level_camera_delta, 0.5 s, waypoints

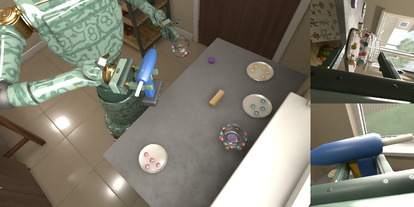R -88 476 383, 97 -1 -25, -25 -1 -97, 50. L 2 747 843, 47 14 -87, 1 -99 -15, 76. Base. Camera 1625, -13 84 52, 99 16 0

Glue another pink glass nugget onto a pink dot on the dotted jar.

R503562530501502501498 L548497433484494499492 B500500500
